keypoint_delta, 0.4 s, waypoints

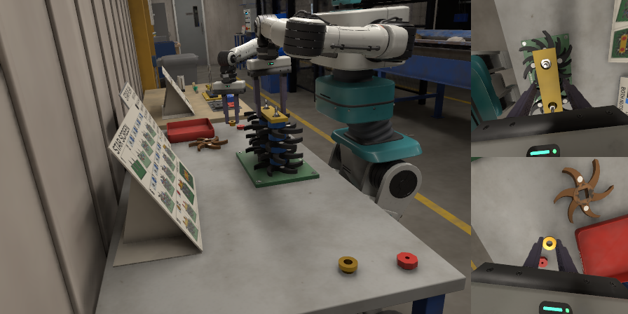R -46 404 1540, 0 100 0, -97 0 24, 33. L 91 284 1158, 0 100 0, -98 0 -20, 70. Base. Camera 1272, -3 35 94, 100 8 0

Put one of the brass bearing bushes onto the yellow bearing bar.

R506421485490501501510501497 L503444485515500504484501497 B500500500
